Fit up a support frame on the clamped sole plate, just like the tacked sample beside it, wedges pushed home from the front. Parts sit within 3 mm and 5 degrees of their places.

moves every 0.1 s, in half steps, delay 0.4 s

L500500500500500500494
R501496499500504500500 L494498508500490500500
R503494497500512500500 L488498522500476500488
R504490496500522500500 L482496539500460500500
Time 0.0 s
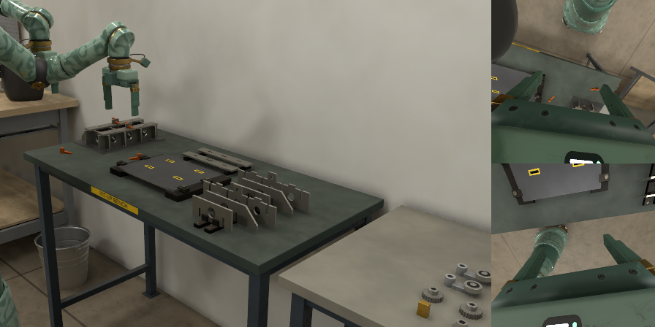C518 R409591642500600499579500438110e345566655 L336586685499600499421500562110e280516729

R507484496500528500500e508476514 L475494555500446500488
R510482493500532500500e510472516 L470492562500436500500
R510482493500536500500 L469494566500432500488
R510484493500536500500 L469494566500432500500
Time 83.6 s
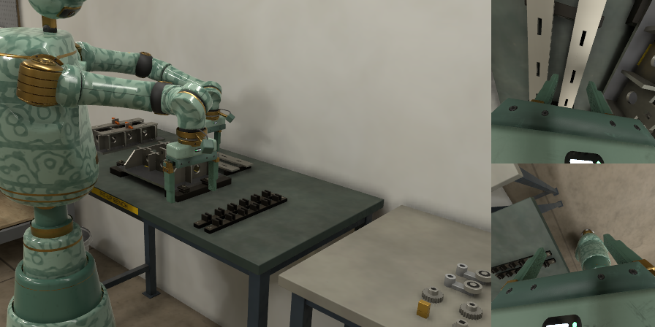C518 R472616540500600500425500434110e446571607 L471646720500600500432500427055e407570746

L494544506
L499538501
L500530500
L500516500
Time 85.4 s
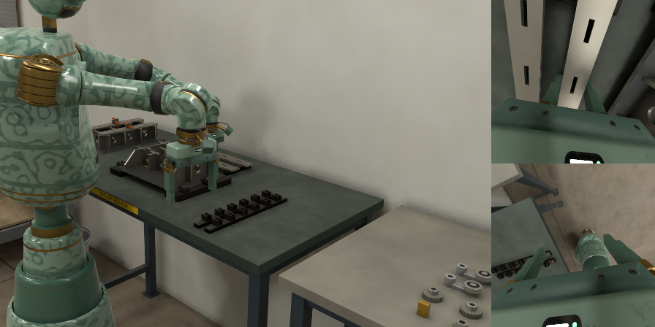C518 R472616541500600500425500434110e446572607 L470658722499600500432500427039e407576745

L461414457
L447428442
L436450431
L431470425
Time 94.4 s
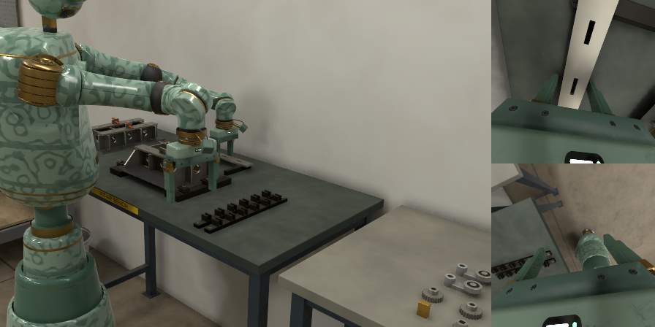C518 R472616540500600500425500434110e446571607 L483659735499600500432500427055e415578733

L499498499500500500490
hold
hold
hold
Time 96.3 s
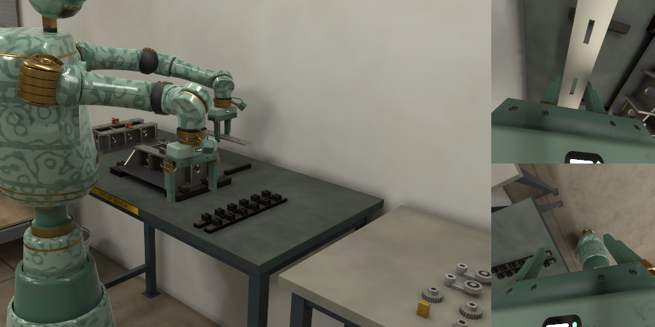C518 R472616541500600500425500434110e446571607 L481636733500600500432500427039e411566743

L421490418
L421494418
L427500423
L436506434
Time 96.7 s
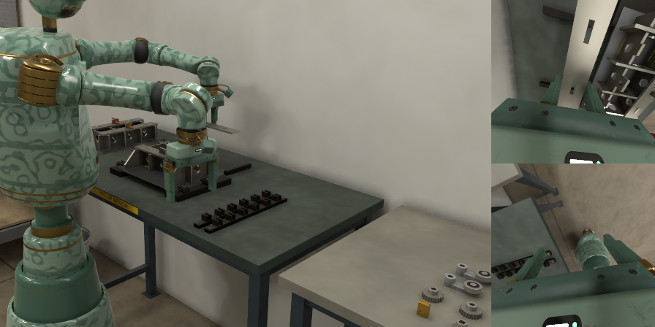C518 R472616541500600500425500434110e446571607 L465624717500600500432500427039e403557752

L461520460
L485530484
L499526496
L499516499
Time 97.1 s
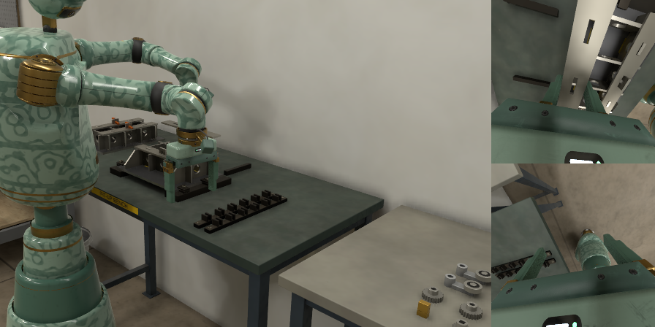C518 R472616540500600500425500434110e446571607 L452624703500600500432500426039e401558753

hold
hold
hold
L500496500
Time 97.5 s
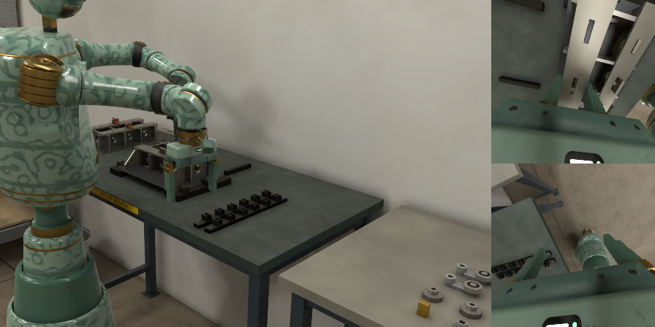C518 R472616541500600500425500434110e446571607 L448630699499600500432499427039e401561753

hold
hold
hold
hold
L499498499
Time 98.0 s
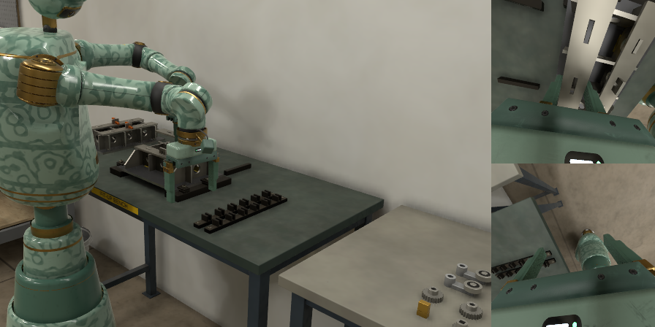C518 R472616541500600500425500434110e446571607 L448631699499600500432500427039e401562753

L500502497
L501506499
L500508500
L499508499
L499506499
L500506500
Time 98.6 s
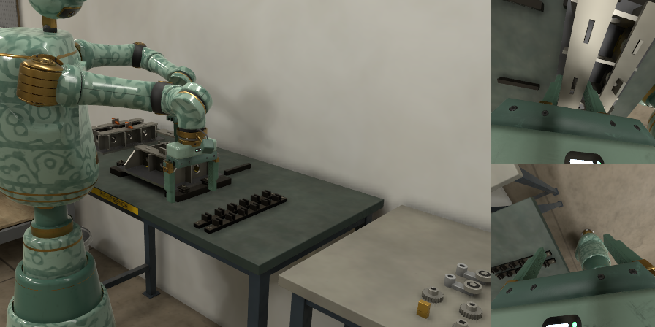C518 R472616541500600500425500434110e446571607 L449631699500600500432500427039e402562752

L499508501
L497508500
L499508499
L499508499
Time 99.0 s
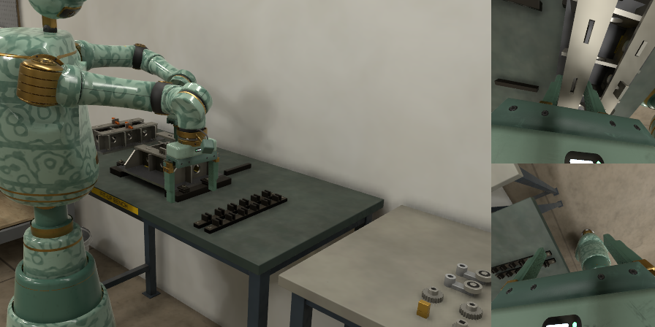C518 R472616541500600500425500434110e446571607 L449634699499600500432499427039e402563752

L499506499
L499506499
L497508500
L497508500
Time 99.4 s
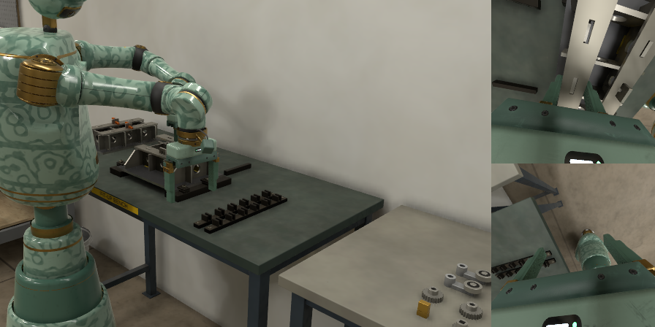C518 R472616541500600500425500434110e446571607 L449636699499600500432499427039e402565752

L499508499
L499506499
L499506499
L499506499
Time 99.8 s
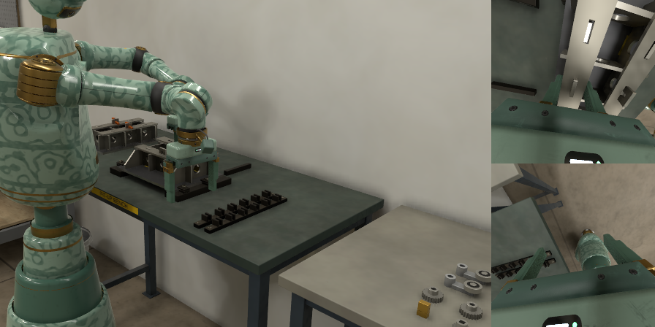C518 R472616541500600500425500434110e446571607 L449639699500600500432500427039e402566752

hold
hold
L500496500
hold
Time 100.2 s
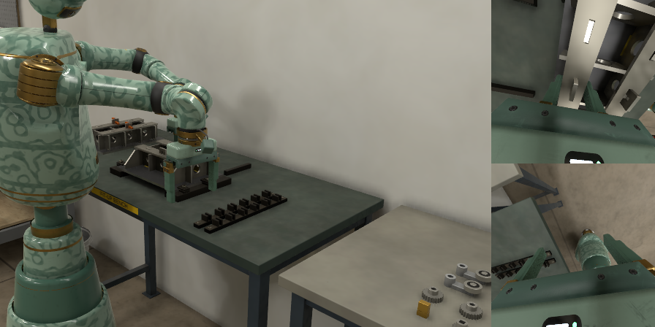C518 R472616541500600500425500434110e446571607 L449641699500600500432500427039e402567751

hold
hold
hold
L499500499500500500516
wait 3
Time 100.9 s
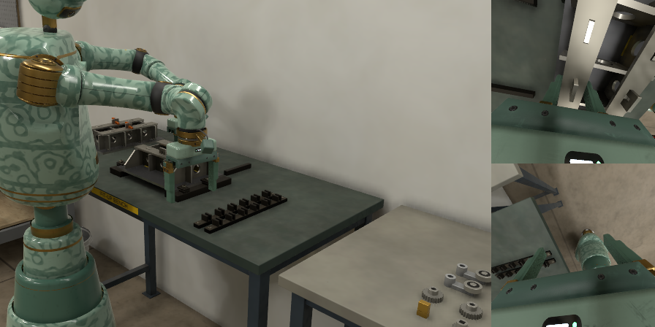C518 R472616540500600500425500434110e446571607 L449641699500600500432500427039e402567751

L499492501
L499476501
L499456499
L499440499
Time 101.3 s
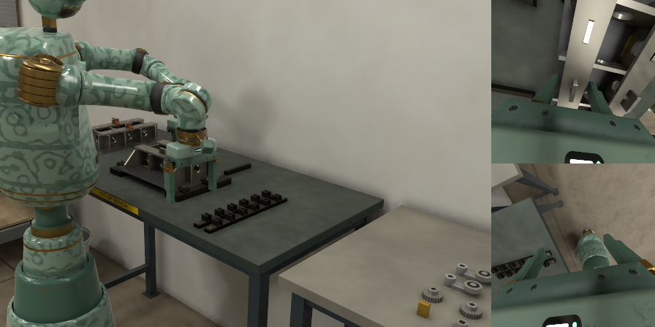C518 R472616540500600500425500434110e446571607 L449641699500600500432500427055e402567751

L497438500
L497452500
L499470499
L500486500
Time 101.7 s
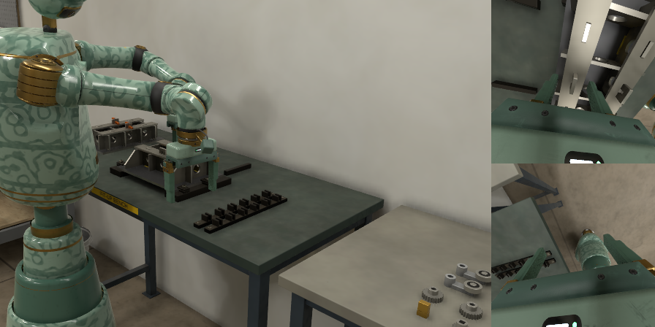C518 R472616540500600500425500434110e446571607 L449635699500600500432500427055e402565752

hold
hold
hold
L499498499
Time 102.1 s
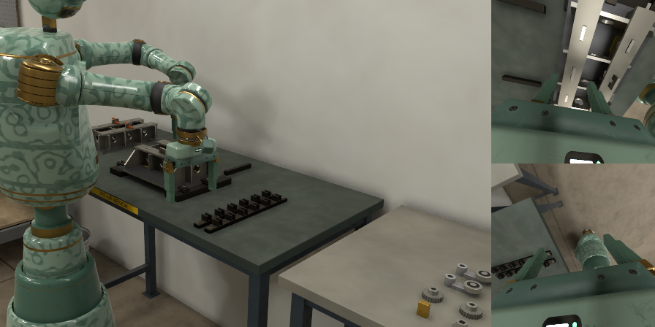C518 R472616540500600500425500434110e446571607 L449626699500600500432500427055e401559753

B494504506
B483510516
B474515524
B470518528
B473516525
B482511517
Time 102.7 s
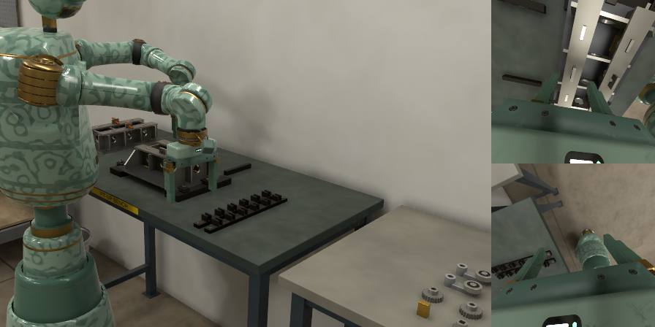C518 R472616541500600500426500433110e445571608 L448626699499600500433499426055e399559754

hold
hold
hold
hold
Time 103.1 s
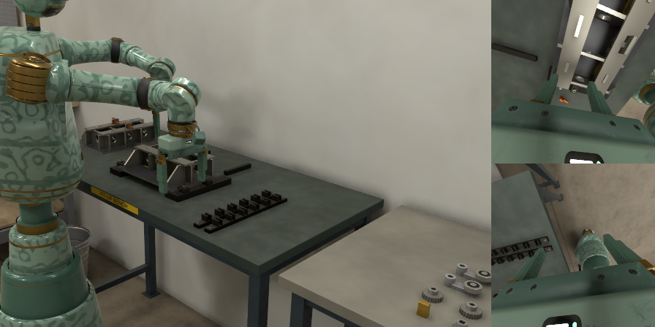C518 R464615555500600500431500428110e434571619 L428625711500600500438500421055e378559761

hold
hold
hold
hold
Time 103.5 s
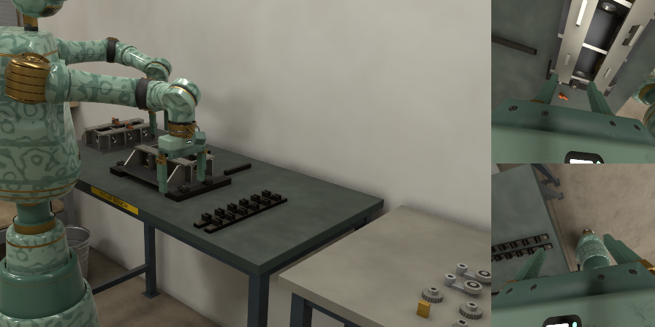C518 R464616557500600500432500427110e432572621 L427626712499600500439499421055e374559762

hold
L491500505500514500500
L488500511500532500495
L484500518500548500500
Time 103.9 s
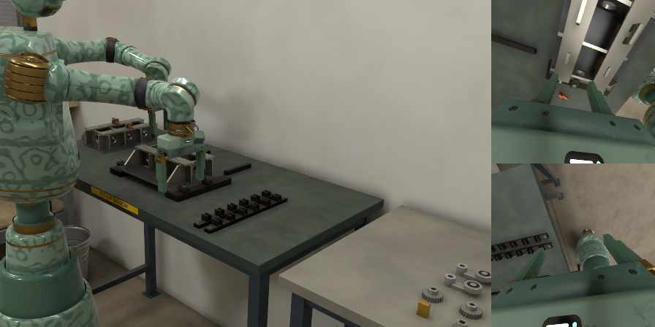C518 R464616557500600500432500427110e432571621 L426626712499600500439500421055e374559762

L478500524500558500497
L473500526500566500500
L474498528500568500496
L474500525500568500500
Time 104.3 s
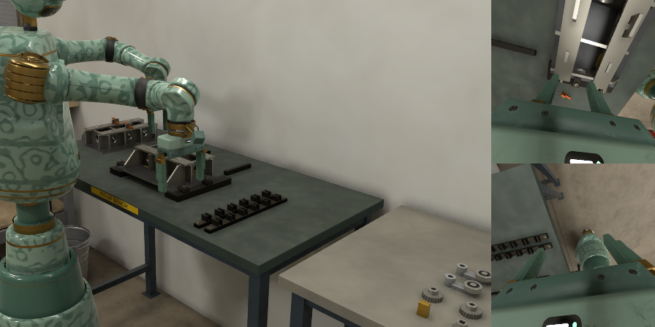C518 R464616557500600500432500427110e432571621 L425626713499600500431500428050e373559763

L475500526501568499497
L475500526501568499500
L474500528501570501496
L473500526501570501500
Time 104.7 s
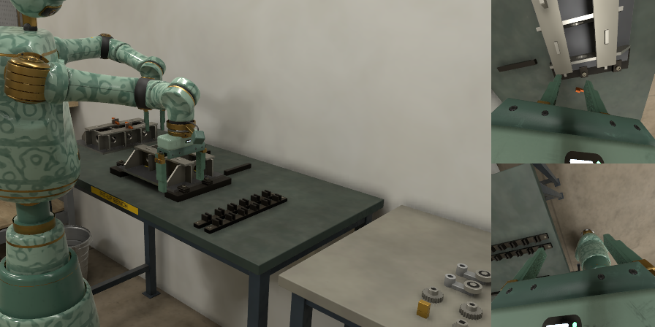C518 R464616557500600500432500427110e432571621 L420626719500600500405500467043e367556766

L474500525500570500497
L474500525500568500500
L474500528501568501496
L474500528501570501500
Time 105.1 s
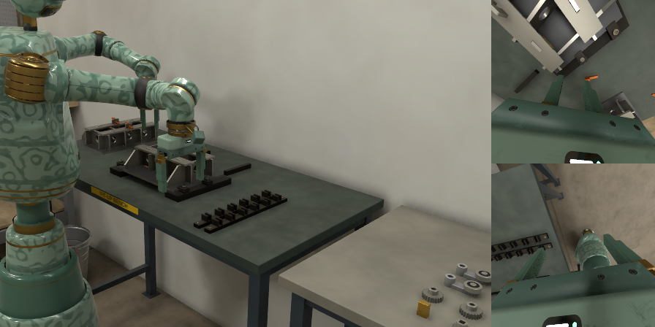C518 R464616557500600500432500427110e432571621 L415626725500600500402500518036e360554769

L475504526501568501497
L474524525503568500500
L477548522501562499500
L484572518500544500500
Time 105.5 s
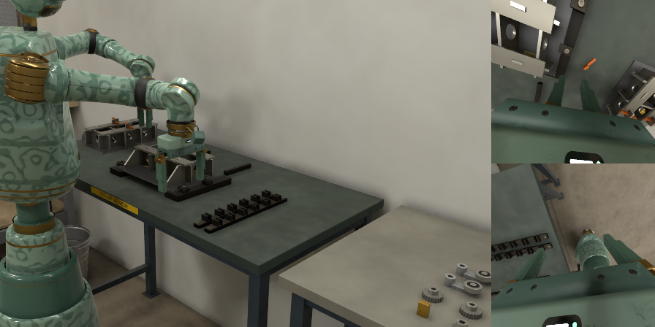C518 R464616557500600500432500427110e432571621 L409626730500600500424500565029e352553772

L493584510500522500500
L497574503e523518495
L499550499e520512495
L500522500e509508497
